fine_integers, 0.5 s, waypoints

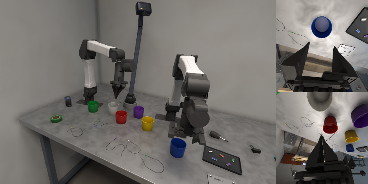R 174 -39 147, 39 10 -92, -59 79 -16, 3. L 393 357 114, 3 -1 -100, 0 100 -1, 75. Camera 919 284 507, -90 -23 -37, -27 96 6
17447,-3912,14685,-8947,25787,-451,328,39284,35681,11449,33,31072,-82,7500

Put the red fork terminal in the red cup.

18028,-2833,9964,-1661,28269,-640,0,39296,35662,11447,40,31074,-83,7500
